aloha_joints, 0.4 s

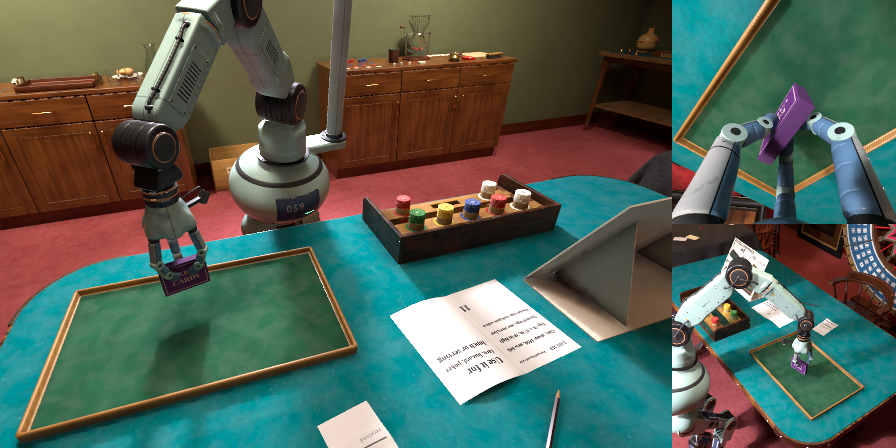R joints 46 33 93 9 49 -54, 350 -384 106, -2 1 -100, 100 5 -2, 22, tips 0 -15 150, 16 12 148, -16 13 148. Torso joints 218. Base. Camera 1025 -402 558, -76 41 -51, 48 88 -2
[0.797, 0.573, 1.618, 0.150, 0.853, -0.942, 0.15, 0.000, -0.015, 0.150, 0.016, 0.012, 0.148, -0.016, 0.013, 0.148, 0.218, 0.000, 0.000, 0.000]

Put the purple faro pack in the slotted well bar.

[0.617, 0.397, 1.870, 0.117, 0.807, -0.717, 0.05, 0.000, 0.009, 0.137, 0.008, -0.005, 0.141, -0.008, -0.005, 0.141, 0.218, 0.000, 0.000, 0.000]
